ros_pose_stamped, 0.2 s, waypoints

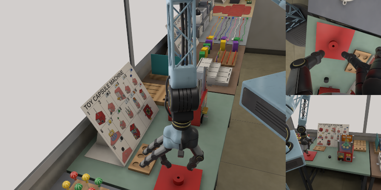R 251 384 93, 2 3 -100, 48 88 3, 52, tips 0 -39 176, 30 124 157, 0 36 178, -30 124 157. Camera -342 672 785, 82 -24 -52, -32 -94 -7
pose: {position: {x: 0.2512, y: 0.3845, z: 0.0931}, orientation: {x: 0.247, y: 0.969, z: 0.016, w: 0.004}}
gripper: {position: 0.0523}
thumb: {thumb_x: 0.0000, thumb_y: -0.0394, thumb_z: 0.1758}
index: {index_x: 0.0303, index_y: 0.1241, index_z: 0.1571}
middle: {middle_x: 0.0000, middle_y: 0.0362, middle_z: 0.1780}
ring: {ring_x: -0.0303, ring_y: 0.1241, ring_z: 0.1573}

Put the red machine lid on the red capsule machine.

pose: {position: {x: 0.2427, y: 0.3892, z: 0.0760}, orientation: {x: 0.225, y: 0.974, z: 0.018, w: 0.005}}
gripper: {position: 0.0518}
thumb: {thumb_x: 0.0000, thumb_y: -0.0391, thumb_z: 0.1760}
index: {index_x: 0.0303, index_y: 0.1246, index_z: 0.1566}
middle: {middle_x: 0.0000, middle_y: 0.0370, middle_z: 0.1781}
ring: {ring_x: -0.0303, ring_y: 0.1248, ring_z: 0.1573}
